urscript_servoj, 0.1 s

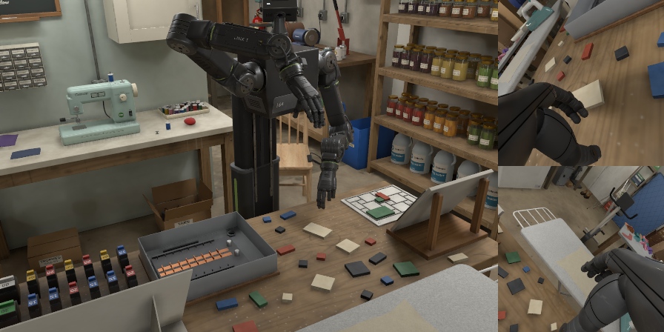R joints -13 128 23 116 100 -51 46, 490 -289 461, 0 0 -100, 100 0 0, 81, tips 13 -10 103, 18 89 104, 3 90 105, -11 90 102, -24 88 86. L joints 11 14 -54 111 15 -68 3, 351 -64 63, 0 1 -100, -57 82 1, 38, tips 13 -14 104, 20 -64 105, 5 -65 105, -8 -34 55, -18 -33 50. Torso joints 847. Base. Camera 1303 -1120 837, -73 56 -41, 62 78 -3
servoj([-0.2249, 2.2295, 0.4005, 2.0260, 1.7409, -0.8928, 0.8063]) # right
rq_move(0) # right
set_thumb([0.013, -0.010, 0.103]) # right
set_index([0.018, 0.089, 0.104]) # right
set_middle([0.003, 0.090, 0.105]) # right
set_ring([-0.011, 0.090, 0.102]) # right
set_little([-0.024, 0.088, 0.086]) # right
servoj([0.1924, 0.2482, -0.9446, 1.9311, 0.2688, -1.1935, 0.0549]) # left
rq_move(135) # left
set_thumb([0.013, -0.014, 0.104]) # left
set_index([0.020, -0.064, 0.105]) # left
set_middle([0.005, -0.065, 0.105]) # left
set_ring([-0.008, -0.034, 0.055]) # left
set_little([-0.018, -0.033, 0.050]) # left
set_torso([0.847])
set_base([0.000, 0.000, 0.0000])

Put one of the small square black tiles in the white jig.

servoj([0.3100, 0.1219, -1.0905, 1.7713, 0.3422, -1.1498, -0.0107]) # left
set_thumb([0.013, -0.015, 0.105]) # left
set_middle([0.005, -0.064, 0.105]) # left
set_little([-0.018, -0.033, 0.049]) # left
